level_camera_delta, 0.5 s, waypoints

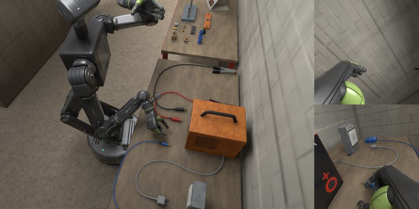R 39 938 523, 69 70 -18, -25 0 -97, 19, tips 15 23 124, 15 71 126, 7 43 74, -10 41 66, -22 40 58. L -42 407 778, 7 -8 -99, -100 6 -7, 96, tips 15 12 123, 21 -106 124, 4 -106 125, -13 -107 122, -28 -104 102. Camera 1848, -1 80 60, 100 1 0

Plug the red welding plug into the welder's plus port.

R520497621498507497503t500498500i500502500m500500500r500500500l500500500 L500500502500500500500
